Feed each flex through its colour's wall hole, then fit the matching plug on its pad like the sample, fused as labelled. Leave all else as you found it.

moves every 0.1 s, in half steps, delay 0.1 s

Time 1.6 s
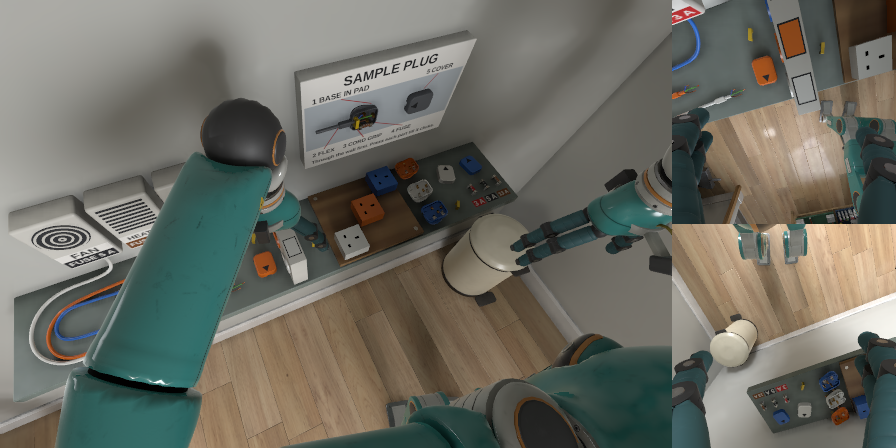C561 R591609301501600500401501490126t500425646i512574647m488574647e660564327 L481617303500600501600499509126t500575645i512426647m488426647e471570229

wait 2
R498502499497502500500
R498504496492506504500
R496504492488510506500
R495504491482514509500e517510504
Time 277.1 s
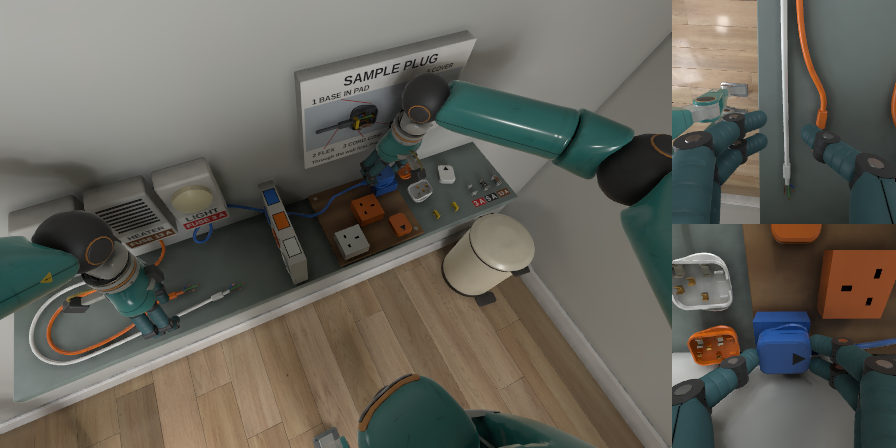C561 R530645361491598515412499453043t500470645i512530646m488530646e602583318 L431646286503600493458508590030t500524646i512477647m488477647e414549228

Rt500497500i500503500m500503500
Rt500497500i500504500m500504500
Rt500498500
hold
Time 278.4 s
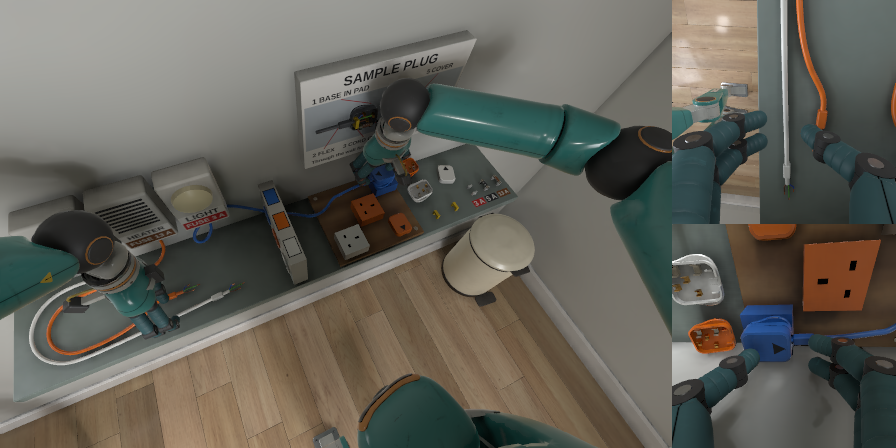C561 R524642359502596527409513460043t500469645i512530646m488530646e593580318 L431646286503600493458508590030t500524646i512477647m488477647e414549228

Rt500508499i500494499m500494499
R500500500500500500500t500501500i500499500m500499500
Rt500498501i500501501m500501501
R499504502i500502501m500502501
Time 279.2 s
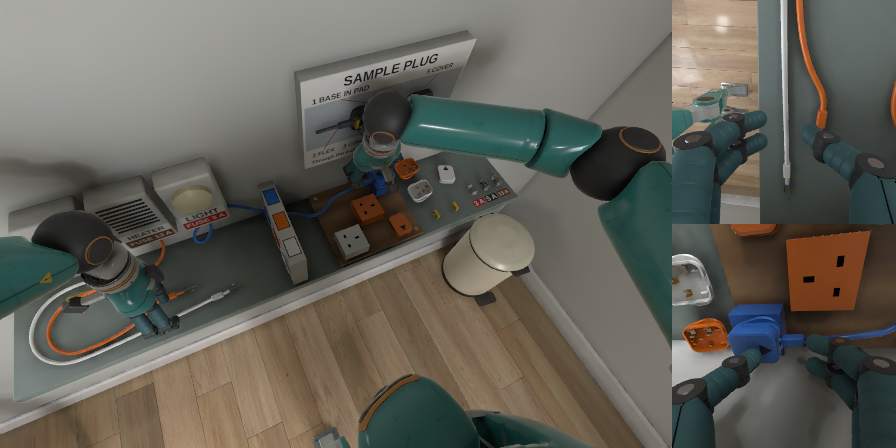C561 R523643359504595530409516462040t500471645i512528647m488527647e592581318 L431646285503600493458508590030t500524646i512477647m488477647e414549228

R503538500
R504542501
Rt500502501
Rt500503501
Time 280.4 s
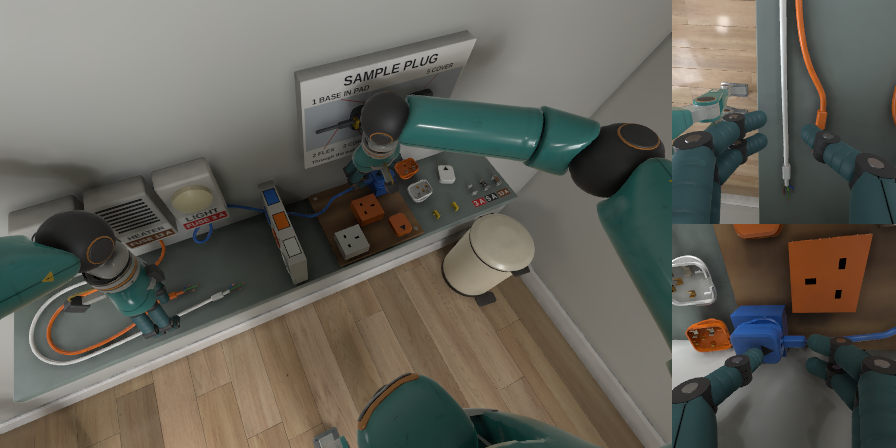C561 R523642358506595530409517462038t500473646i512529647m488527647e592580319 L431647286503600492458508590030t500524646i512477647m488477647e414549228

R569484503492492529500t500507499i500487499
R573498514491490531500t500506500i500494500m500494500
R564506525491490531500t500502499i500498499m500498499
R554514535492490532500t500507498i500495498m500495498
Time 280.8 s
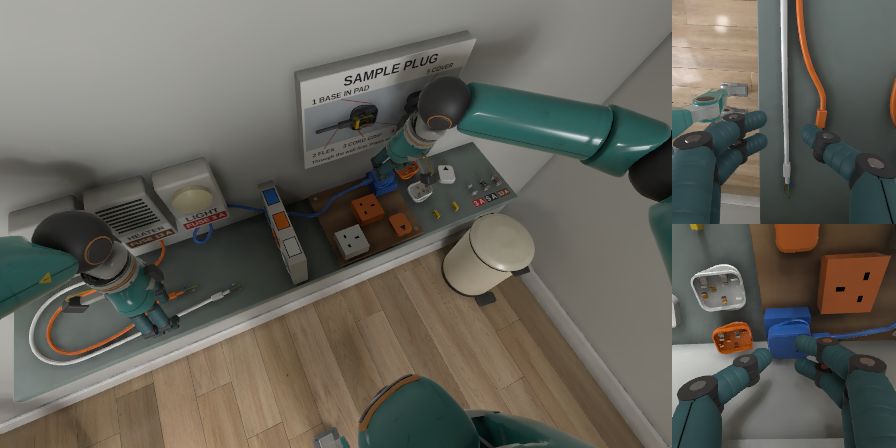C561 R535637359486596525410498456018t500481646i512517647m488516647e613579316 L432646286503600493458508590030t500524646i512477647m488477647e414549228

R542520543492492529500t500503499i500497499m500497499
R526524548493492525500t500507497i500494498m500494498
R512522540496494518500t500510496i500492497m500492497
R504514518t500500501i500500501m500500501
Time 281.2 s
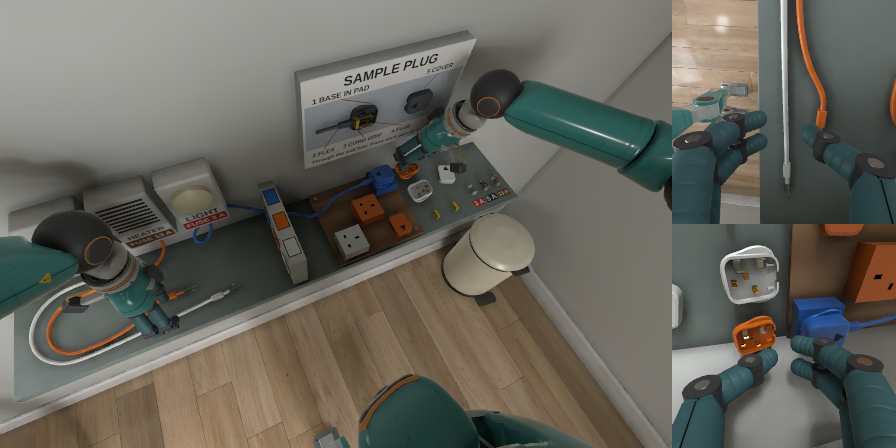C561 R543640368464591518416476451010t500486644i512514645m488513645e624584312 L431646286503600493458508590030t500524646i512477647m488477647e414549228

R499504504500500503500t500495503i500504502m500505502
hold
hold
hold
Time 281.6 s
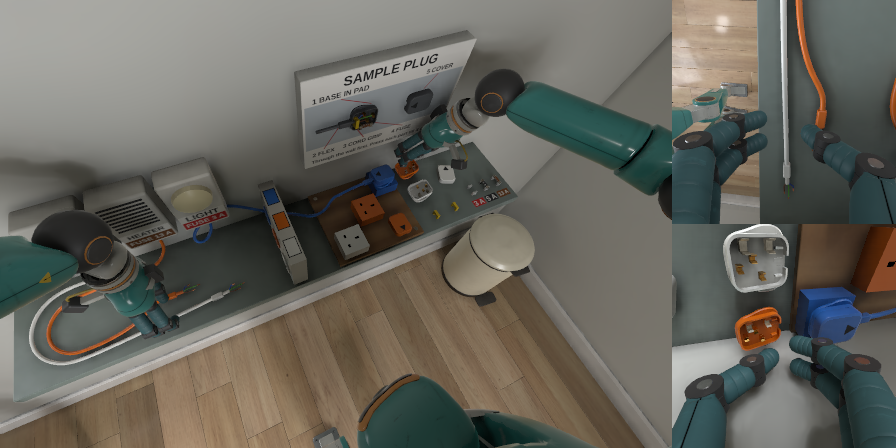C561 R544642370460590518417473451010t500486645i512514646m488513646e625585312 L431646286503600493458508590030t500524646i512477647m488477647e414549228

Rt500499500
R500504500
hold
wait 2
L497518500
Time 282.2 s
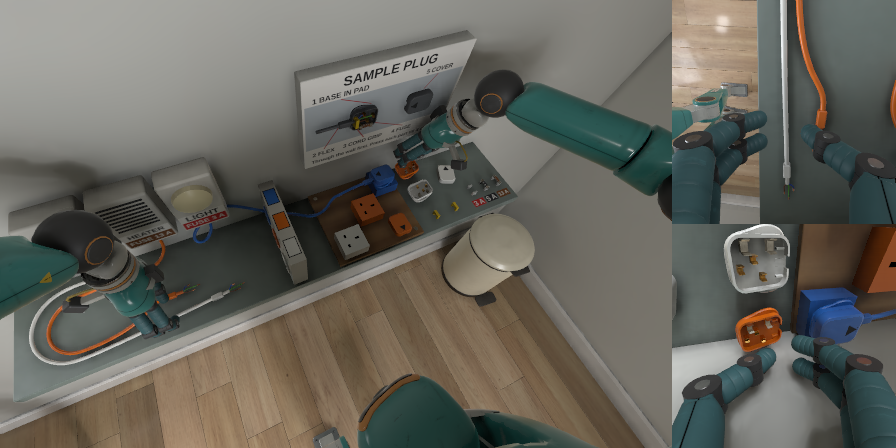C561 R544642371460590518417473451014t500484645i512515646m488515646e624585312 L431646286503600493458508590030t500524646i512477647m488477647e414549228

L495534503
L496534502
R500502500 L499522502
L500512500
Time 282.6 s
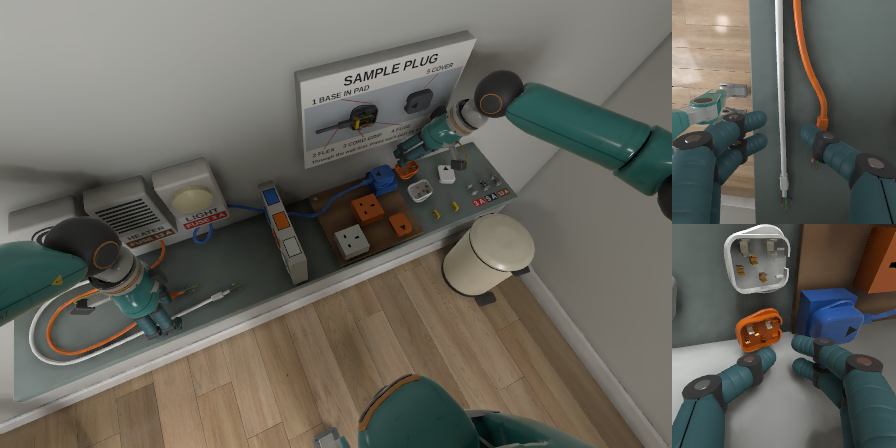C561 R544642371460590518417473451014t500484645i512515646m488515646e624586312 L431651286503600492458508590030t500524646i512477647m488477647e414552230

L500504500
L496500505
L493500515
L490502523
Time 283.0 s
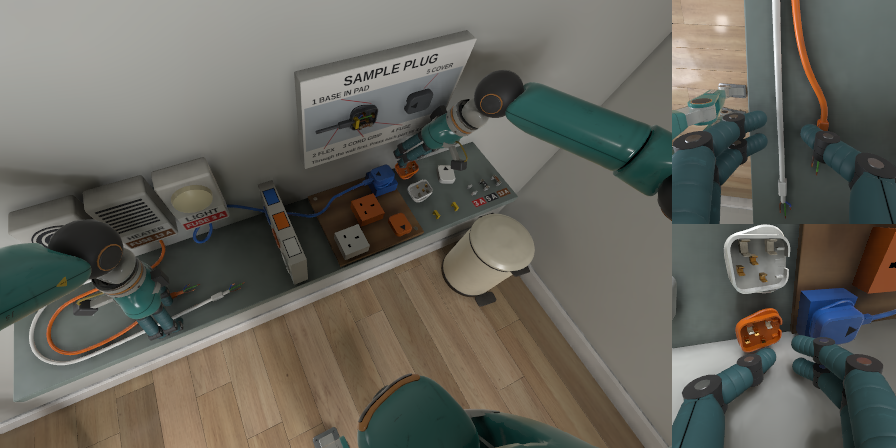C561 R544642370460590518417473451014t500484645i512515646m488515646e625586312 L430653287503600493458508590030t500524646i512477647m488477647e414553231

L487500526
L491492518
L495478509
L501448496
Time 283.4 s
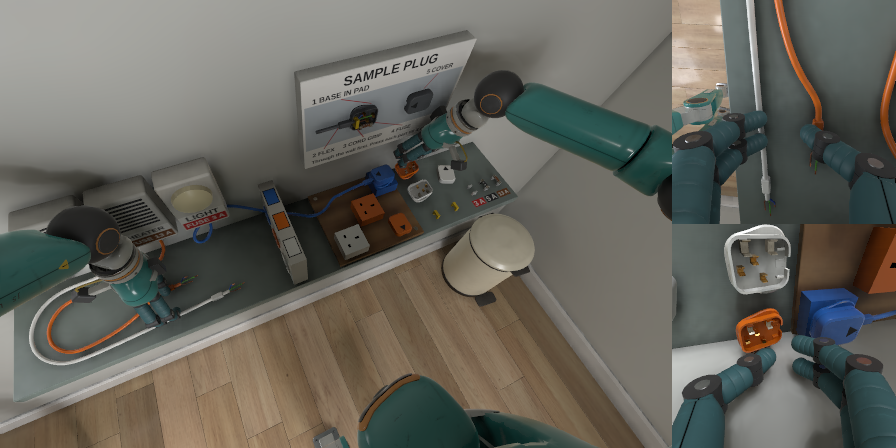C561 R544642371460590518417473451014t500484645i512515646m488515646e624586312 L428651291503600492458508590029t500524645i512477647m488477647e415553233

L506428487
L506448489
hold
hold
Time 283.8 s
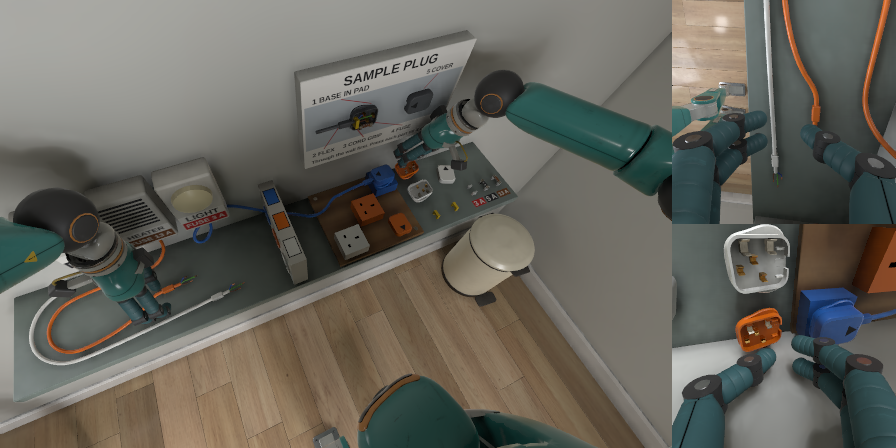C561 R544642370460590518417473451014t500484645i512515646m488515646e624585312 L429640289503600493458507590029t500524646i512477647m488477647e414548228

hold
hold
hold
L498500499
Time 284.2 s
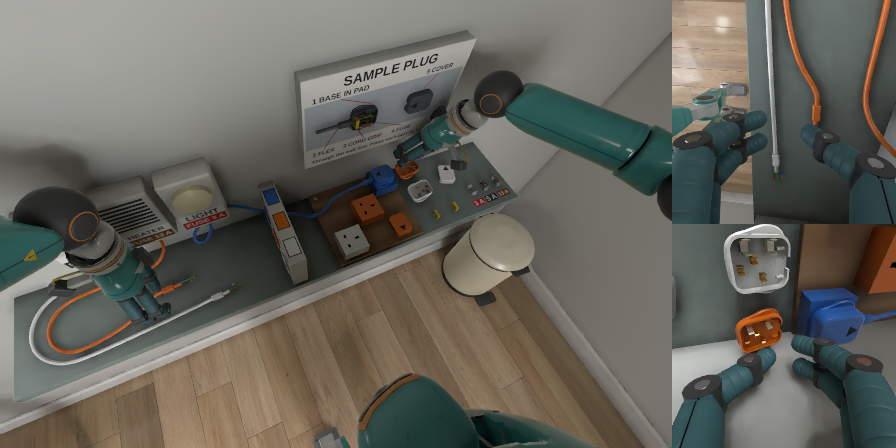C561 R544642371460590518417473451014t500484645i512515646m488515646e624586312 L429640289503600493458508590029t500524646i512477647m488477647e414548228

hold
hold
L500500500
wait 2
Lt500503501i500498501m500497501
Lt500515504i500486503m500485503
Lt500529505i500467504m500467504
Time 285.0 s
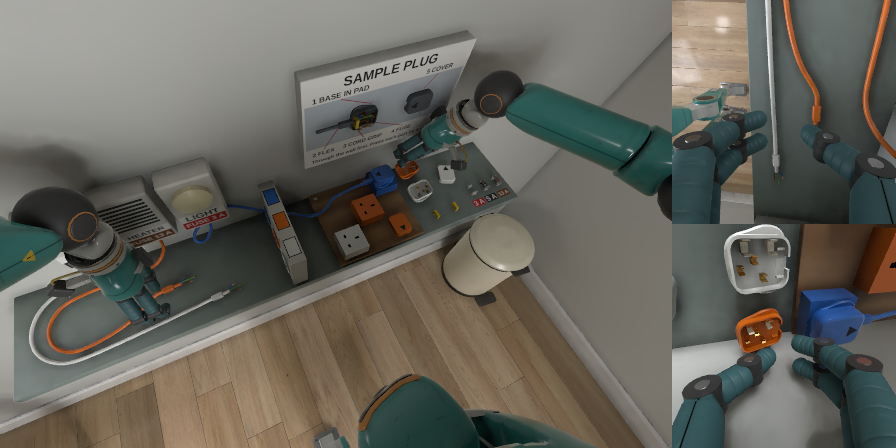C561 R544642371460590518417473451014t500484645i512515646m488515646e624586312 L429640289503600493458508590032t500525646i512476647m488476647e414548228

Lt500542501i500456500m500457500
Lt500537496i500462496m500462496
Lt500525495i500477495
hold
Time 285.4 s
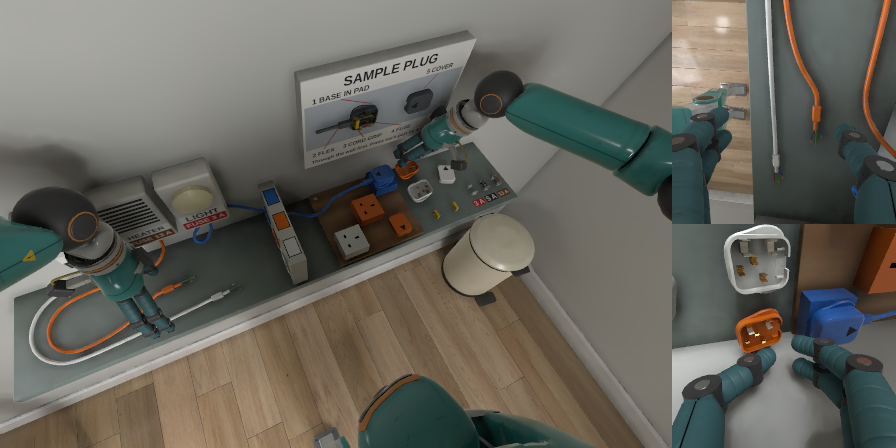C561 R544642370460590518417473451014t500484645i512515646m488515646e624586312 L429640289503600493458508590109t500563649i512436650m488437650e414548228

hold
hold
L485508493502486501500t500492500i500508500m500509500
L471516488503472502500t500488500i500512500m500512500e494498488
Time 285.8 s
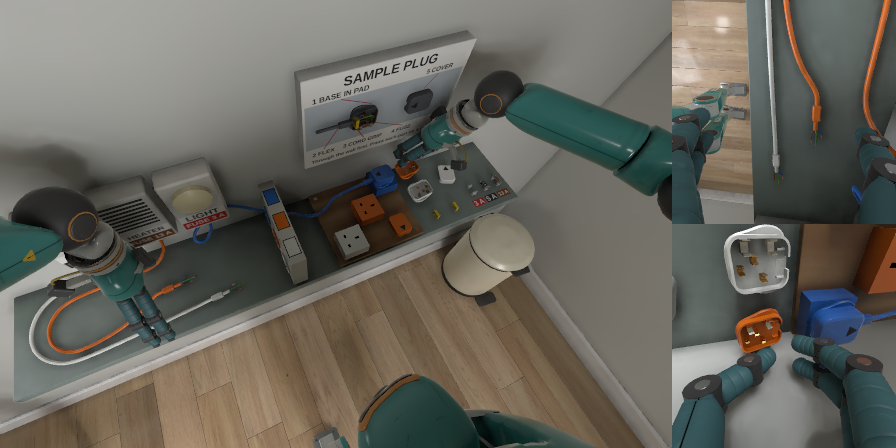C561 R544642371460590518417473451014t500484645i512515646m488515646e624586312 L429641289503600493457508590126t500575646i512427647m488427646e414548228

Re500492500 L464522484503466502500i500512500m500512500
L467520487503468505500t500491499i500511499m500511499
L464518487503468505500t500493500i500511500m500511500
L464522487505468504500t500494500i500511500m500512500
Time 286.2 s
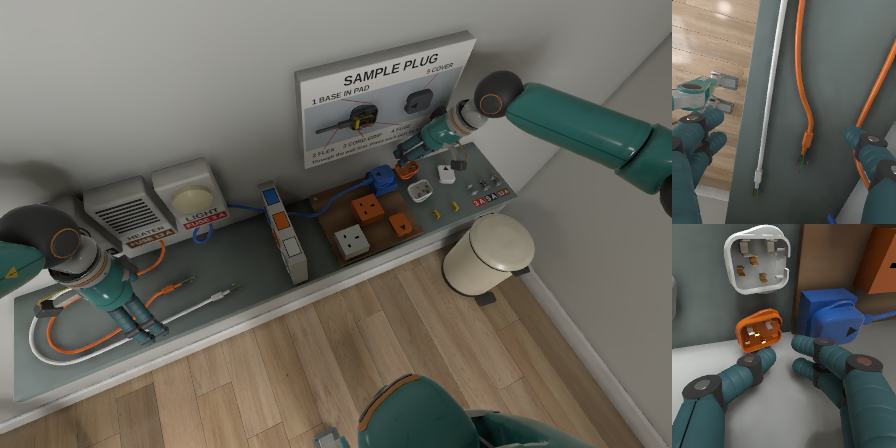C561 R544642371460590518417473451014t500484645i512515646m488515646e624584312 L422644287502600496438505579105t500562646i512440647m488441647e413548225

L463520489505468504500t500494499i500512500m500513499
L467518490503470502500t500493499i500512496m500512495e490512484
L479510494503480502500t500492500i500512492m500512490e491512488
Lt500492500i500513485m500513485
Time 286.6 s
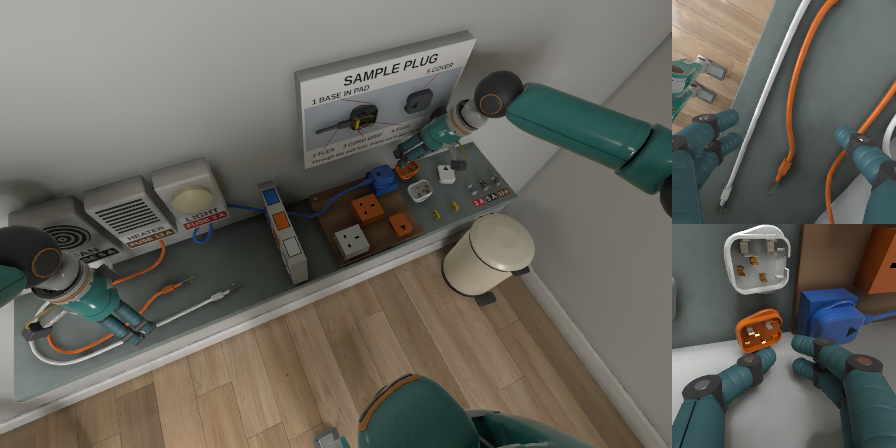C561 R544642370460590518417473451014t500484645i512515646m488515646e624585312 L414649284500600499420501561078t500553645i512457645m488458644e410551221

L500498500500500500500t500491497i500512487m500511488
Lt500491493i500511491m500511493
Lt500491490i500510497m500510498
Lt500487487i500511500m500512500
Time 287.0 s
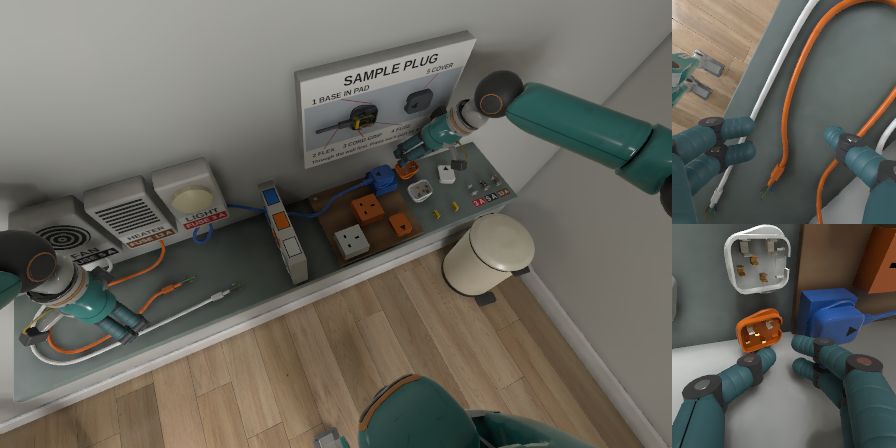C561 R544642371460590518417473451014t500484645i512515646m488515646e624585312 L413649284500600499420500560056t500543643i512470631m488471631e410551221

Lt500489490i500511500m500511500
Lt500491494i500505500m500505500
Lt500494498i500505500m500504500
Lt500494500
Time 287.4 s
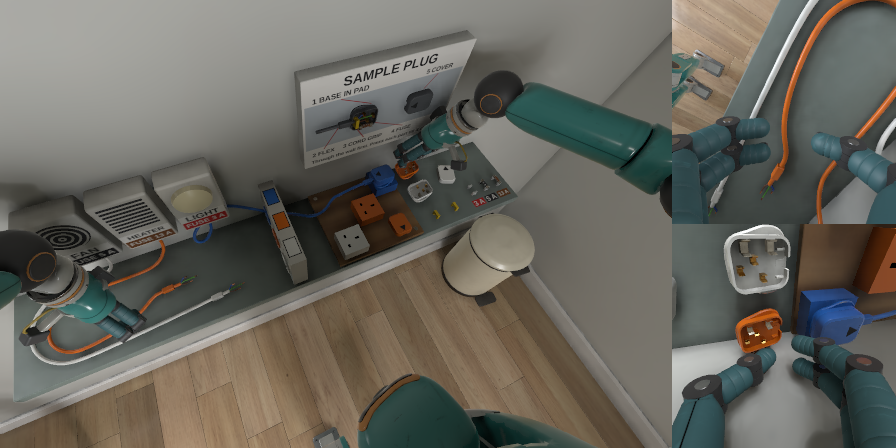C561 R544642370460590518417473451014t500484645i512515646m488515646e624585312 L413649284500600499420500560030t500529630i512482631m488482631e410551221

Lt500494500i500502500
Lt500493500
Lt500494500
Lt500494500
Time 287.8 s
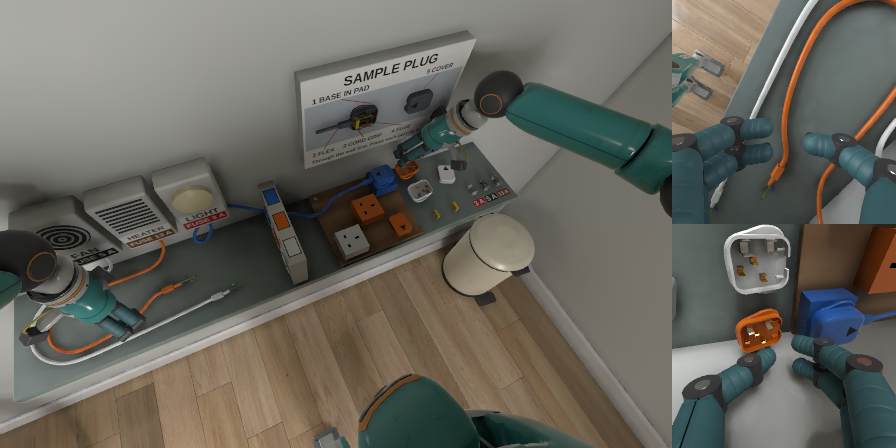C561 R544642370460590518417473451014t500484645i512515646m488515646e624585312 L413649284500600499420500560022t500523630i512484631m488484631e410551221

Lt500498499i500502499m500502499
Lt500495496i500506497m500505497
Lt500499500i500500499m500499500
Li500499501m500498501
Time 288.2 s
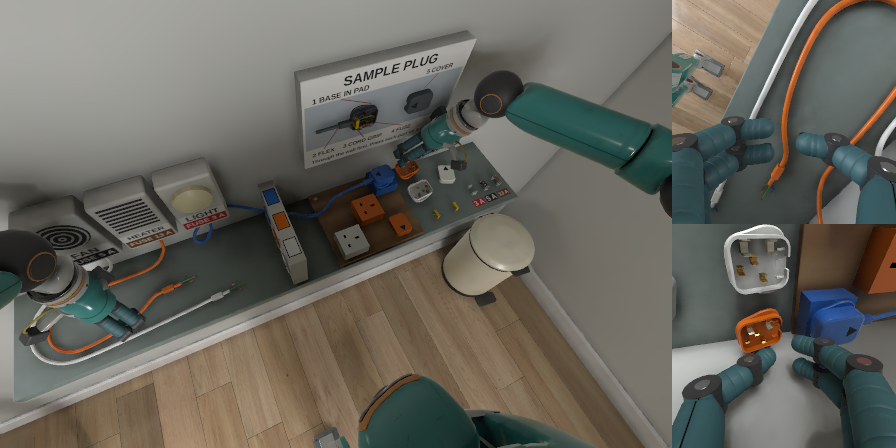C561 R544642370460590518417473451014t500484645i512515646m488515646e624585312 L413649284500600499420500560015t500518629i512485630m488486630e410551221

hold
hold
Li500499500
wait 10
L502520501500502500500
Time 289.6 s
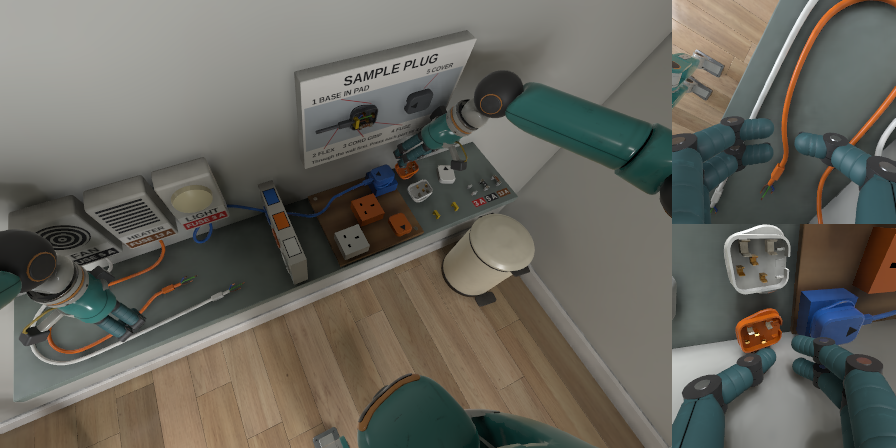C561 R544642370460590518417473451014t500484645i512515646m488515646e624585312 L413649284500600499420500560016t500517630i512484631m488484631e410551221

L502538501500504500500
L500540500500504500500
L500532500
L500526500500502500500
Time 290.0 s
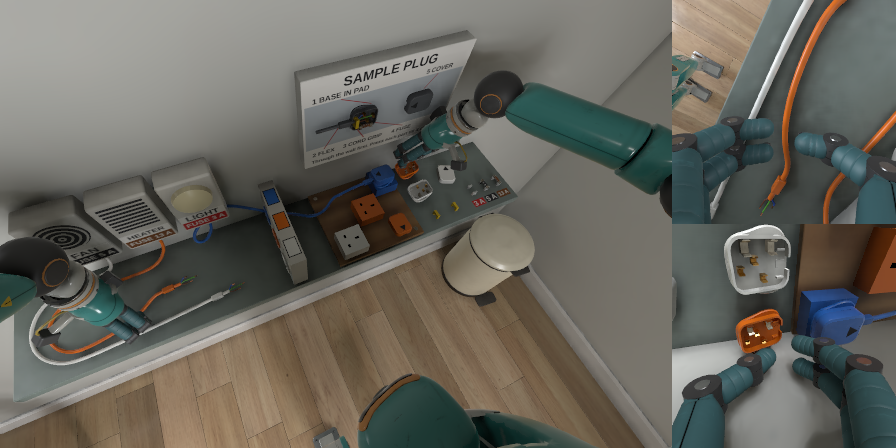C561 R544643371460590518417473451014t500484645i512515646m488515646e624585312 L414655284500600499421500561016t500517630i512484631m488484631e410554223

L500520500
L500512500
hold
hold
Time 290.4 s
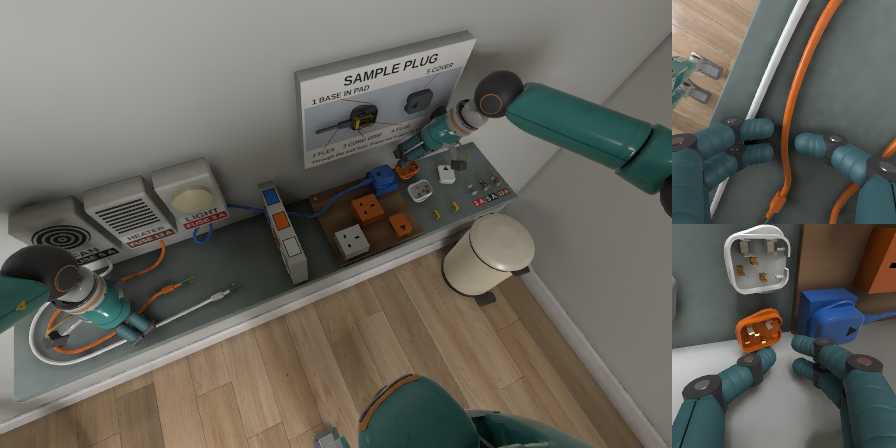C561 R544642370460590518417473451014t500484645i512515646m488515646e624585312 L414659284500600499422500562016t500517630i512484630m488484631e410556225

hold
Lt500495500i500505501m500505500
Li500505500
Lt500495500i500505500m500505500
Lt500496500i500501500m500505500
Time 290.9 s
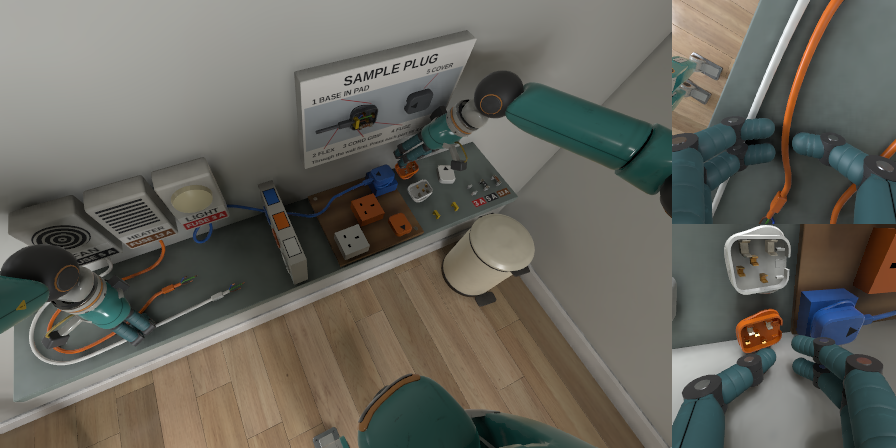C561 R544642370460590518417473451014t500484645i512515646m488515646e624585312 L414659284500600499422501562011t500514630i512485631m488487631e410556225

Lt500497500m500505500
Lt500497500m500505500
Lt500496500m500505500
Lm500506500
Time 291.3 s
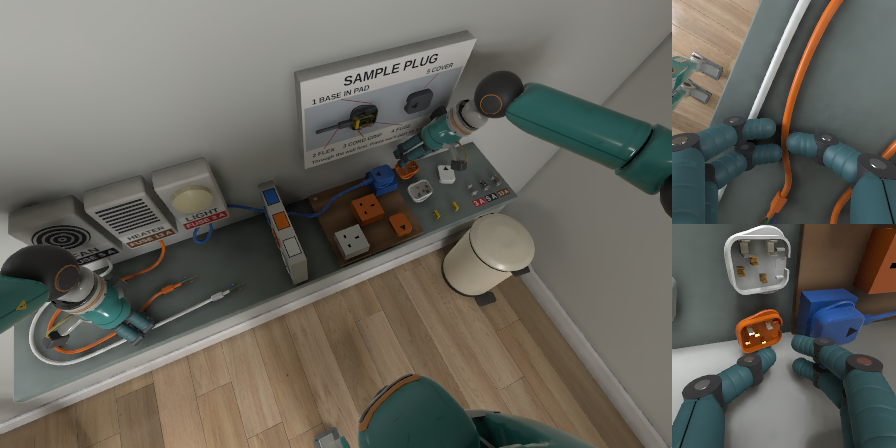C561 R544642370460590518417473451014t500484645i512515646m488515646e624585312 L414659284500600499422501562005t500510630i512485631m488492631e410556225

Lt500496499m500506499
Lt500495499m500507499
Lt500498498i500502499m500503498
Lt500497497i500504498m500504497
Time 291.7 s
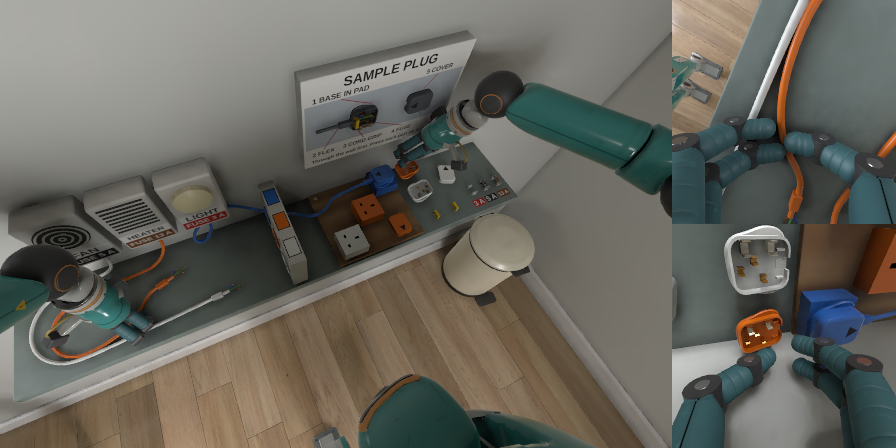C561 R544642370460590518417473451014t500484645i512515646m488515646e624585312 L414659284500600499422501562002t500509631i512485631m488494632e410556225

Lt500494496i500505498m500506496
Lt500494496i500505498
hold
hold
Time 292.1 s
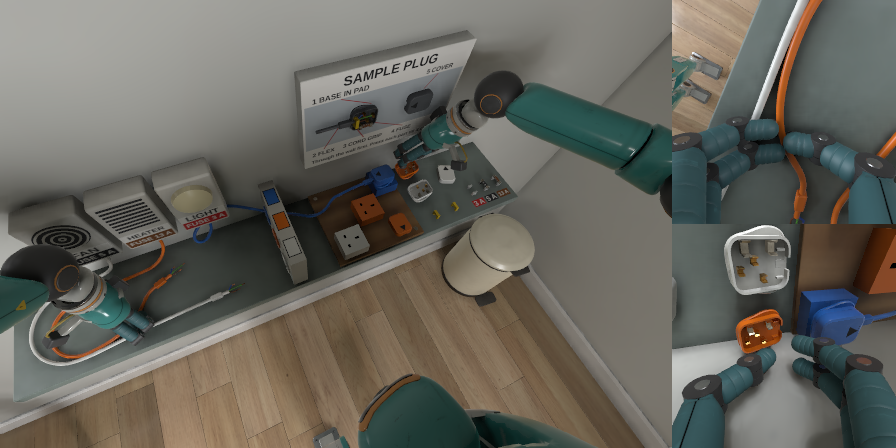C561 R544642370460590518417473451014t500484645i512515646m488515646e624585312 L414659284500600499422501562000t500508630i512488630m488494632e410556225

L498498499
L498492499
L500480500
L502466501
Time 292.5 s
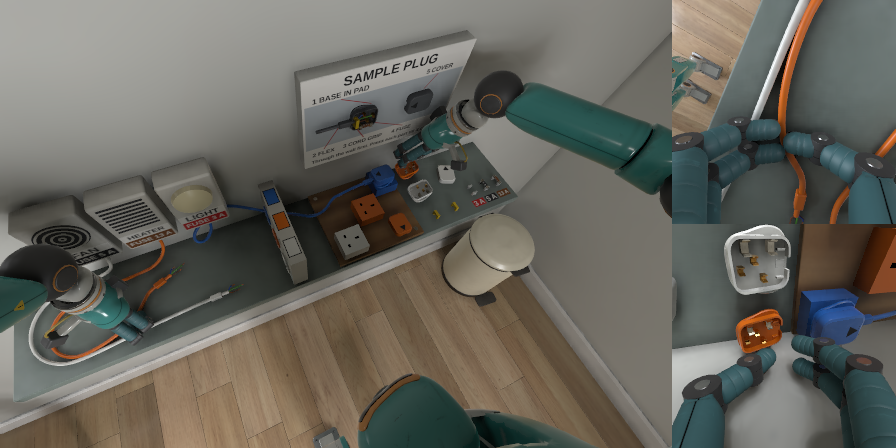C561 R544642371460590518417473451014t500484645i512515646m488515646e624585312 L413658284500600499422501562000t500508630i512489629m488494632e410556224

L500456500
L499448502
L499446502
L500446500
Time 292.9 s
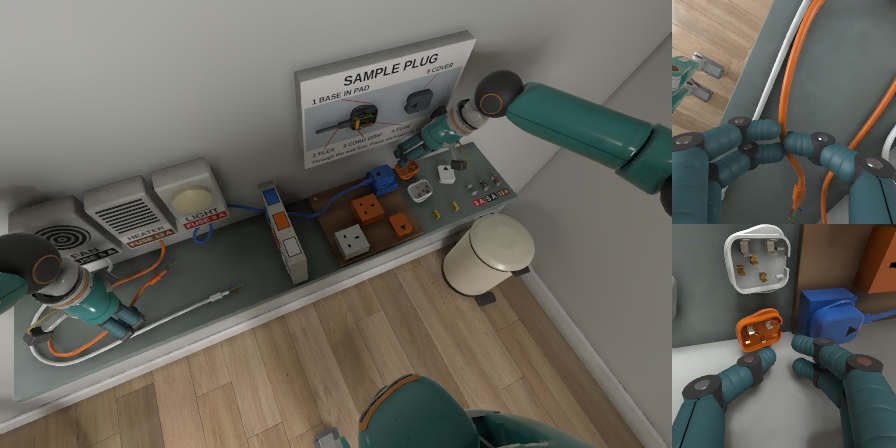C561 R544642371460590518417473451014t500484645i512515646m488515646e624585312 L414649284500600500422500562000t500508630i512489629m488494632e410552221

L500456500
hold
L500496500
hold
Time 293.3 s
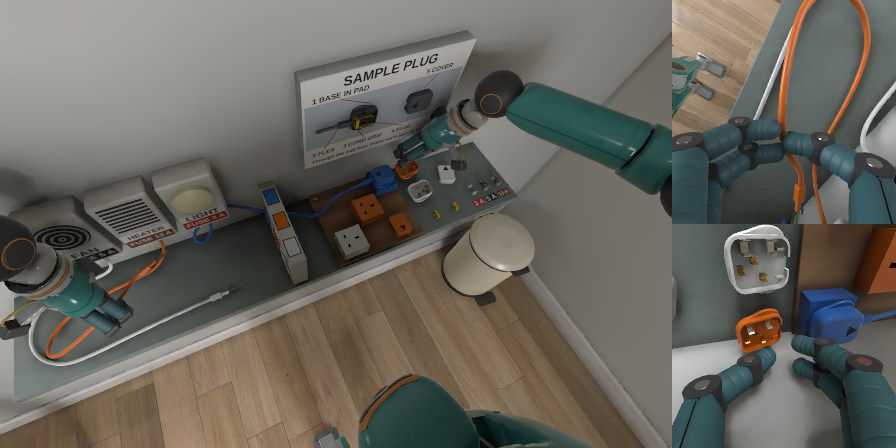C561 R544642370460590518417473451014t500484645i512515646m488515646e624585312 L414640284500600500422500562000t500508630i512489629m488494632e410548218

hold
hold
L524500519505514507500e509490517
L548502536510528510500e515486530
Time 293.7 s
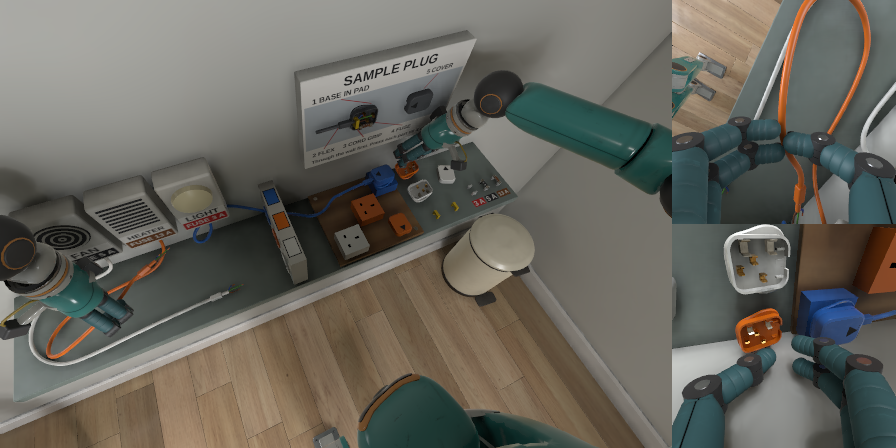C561 R544642370460590518417473451014t500484645i512515646m488515646e624585312 L414640284500600499422501562000t500508630i512489629m488494632e410548218

L559500544511534511500e517488534
L558502543513536510500e517492534
L559502541514536511500
L560508540513534510500
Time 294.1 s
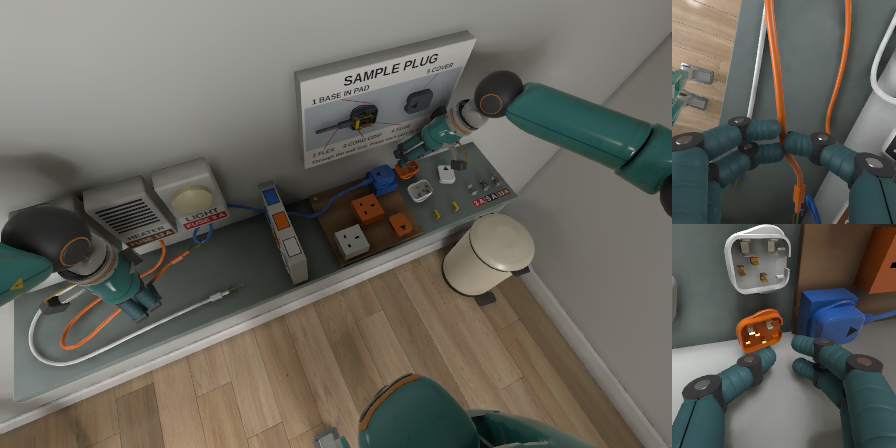C561 R544642371460590518417473451014t500484645i512515646m488515646e624585312 L426641294492599510442487580000t500508630i512489629m488494632e414545227

L566518539511530509500
L567528535509528507500
L557528527508522506500
L541520519506514505500
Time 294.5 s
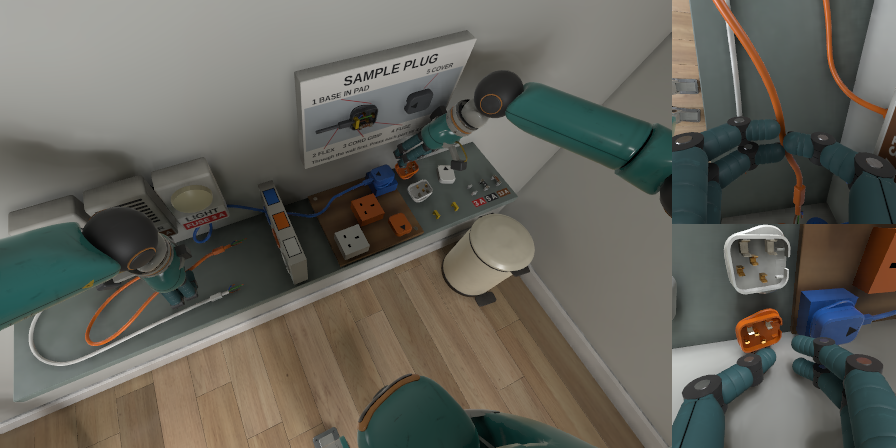C561 R544642371460590518417473451014t500484645i512515646m488515646e624585312 L438644302488598519460478589000t500508630i512489629m488494632e418546234

L520510510
L506504502
hold
hold
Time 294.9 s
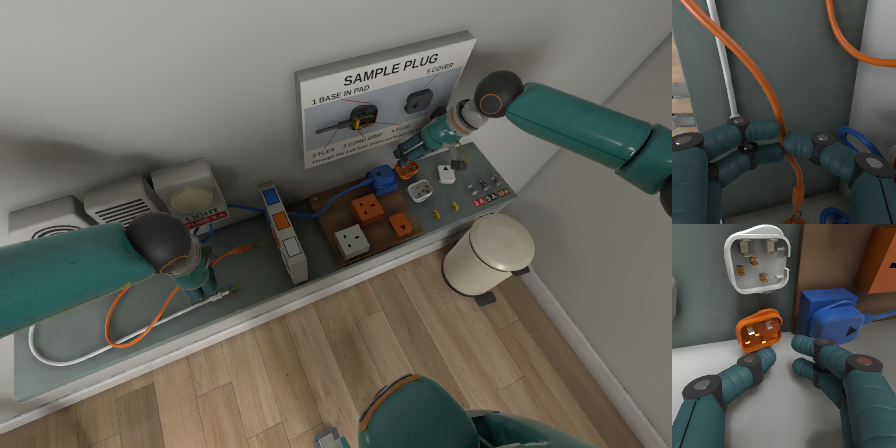C561 R544642370460590518417473451014t500484645i512515646m488515646e624585312 L444647304487597522466475591000t500508630i512489629m488494632e420548239

L504500501498498506500
L510498503495494509500e525490527
L518498506497494508500
L521498509
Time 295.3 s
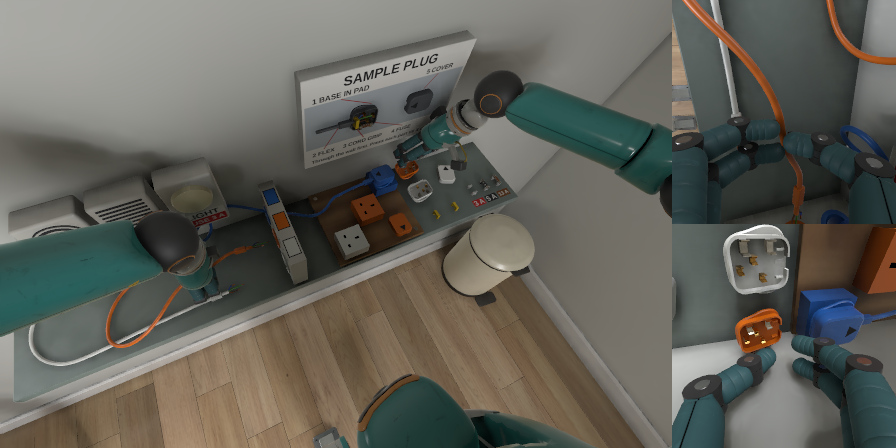C561 R544642370460590518417473451014t500484645i512515646m488515646e624585312 L445647304483597520465475590000t500508630i512489629m488494632e423547241

L523500510
L526500513
L530500511499500502500
L533500510
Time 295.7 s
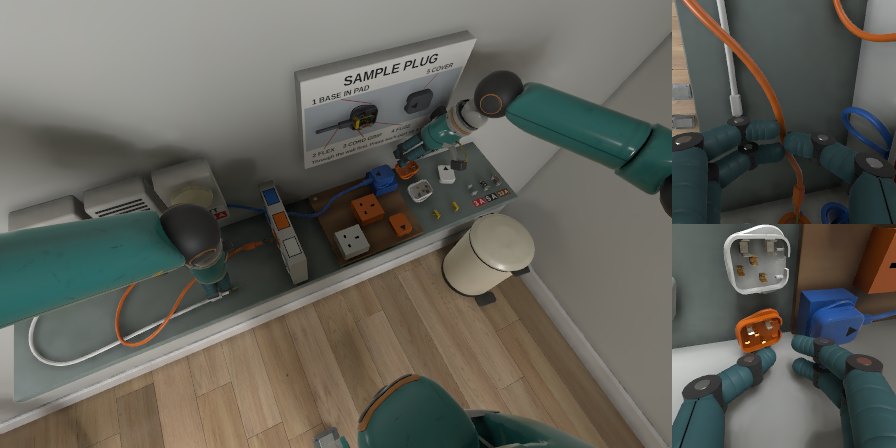C561 R544642370460590518417473451014t500484645i512515646m488515646e624585312 L450647307482596520464475590000t500508630i512489629m488494632e426547245

L533500513
L530500514
L530500514
L532500515
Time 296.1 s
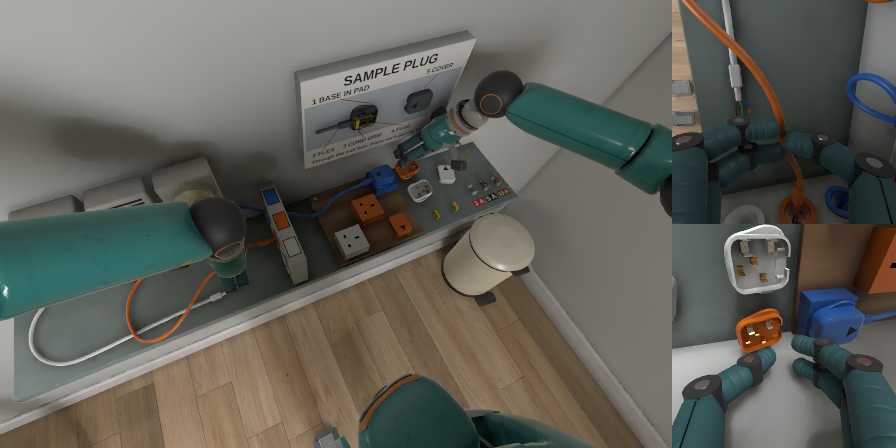C561 R544642371460590518417473451014t500484645i512515646m488515646e624585312 L457647309481596519464475590000t500508630i512489629m488494632e430547250

L532500515501502498500
L529500515
L529502515501502498500e522500517
L527502514500504500500
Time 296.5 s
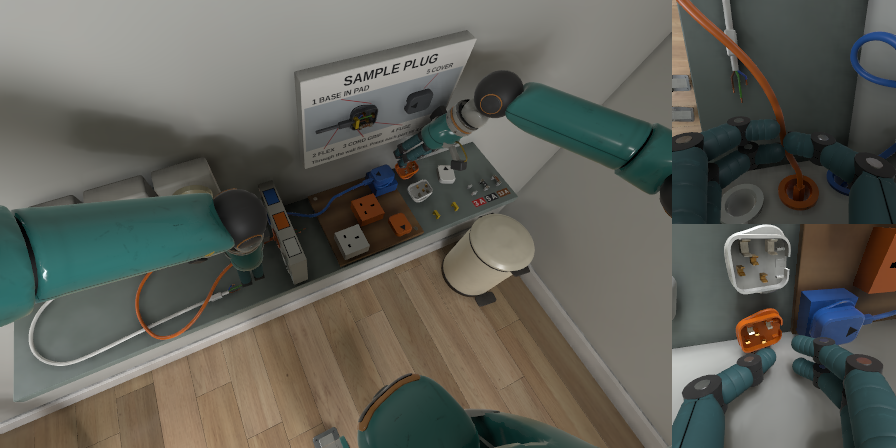C561 R544642371460590518417473451014t500484645i512515646m488515646e624585312 L463647312482596520465475590000t500508630i512489629m488494632e434548254

L523500513501504498500
L520502513500504497500
L519502512500504497500
L515502510501504498500
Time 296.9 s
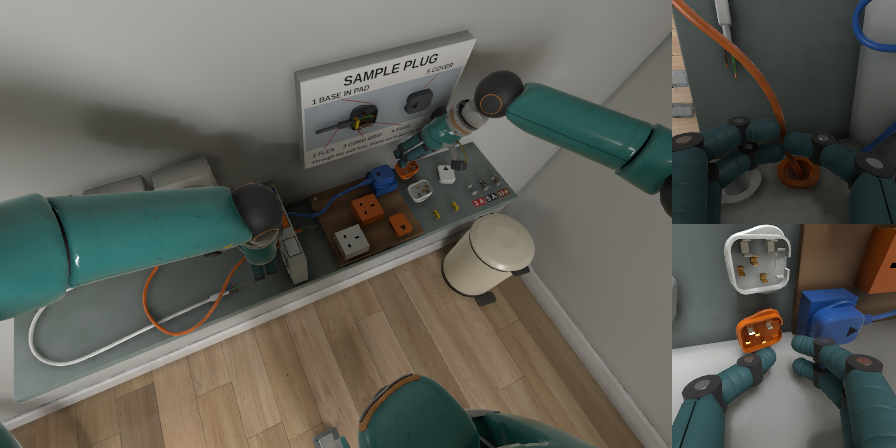C561 R544642370460590518417473451014t500484645i512515646m488515646e624585312 L469647315483597520467475591000t500508630i512489629m488494632e438549257

L509500507
hold
hold
hold
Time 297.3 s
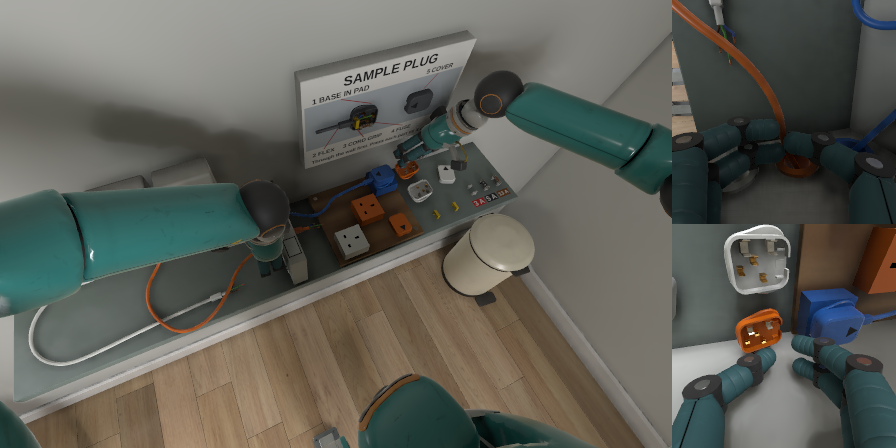C561 R544642370460590518417473451014t500484645i512515646m488515646e624585312 L471647317484597521468475591000t500508630i512489629m488494632e439549258

R499514502
R500528503501498498500
R500530503
R502520501
